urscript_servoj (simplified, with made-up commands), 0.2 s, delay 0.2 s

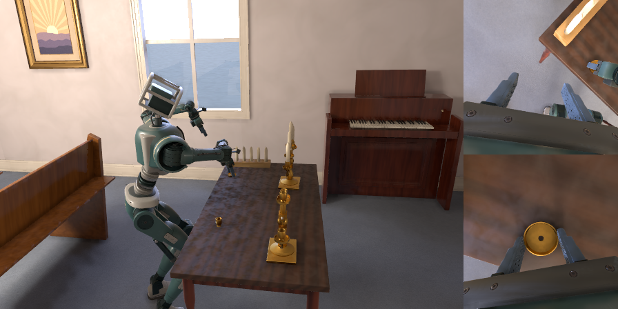R joints 77 -14 -96 61 -114 79 79, 480 148 17, 26 -1 -97, 0 -100 1, 54. L joints 73 95 -53 128 -90 84 34, 378 389 236, 41 -1 -91, 0 -100 1, 73. Torso joints 297. Base. Camera -242 -1885 930, 32 88 -34, 94 -35 -3
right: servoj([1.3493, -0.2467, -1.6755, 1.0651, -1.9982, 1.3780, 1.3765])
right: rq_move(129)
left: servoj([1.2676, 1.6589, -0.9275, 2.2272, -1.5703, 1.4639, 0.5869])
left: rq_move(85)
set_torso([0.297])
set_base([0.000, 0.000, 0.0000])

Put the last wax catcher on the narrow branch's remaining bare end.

right: servoj([1.3605, -0.2378, -1.6681, 1.0797, -1.9920, 1.3877, 1.3771])
right: rq_move(151)
set_base([0.000, 0.000, 0.0004])
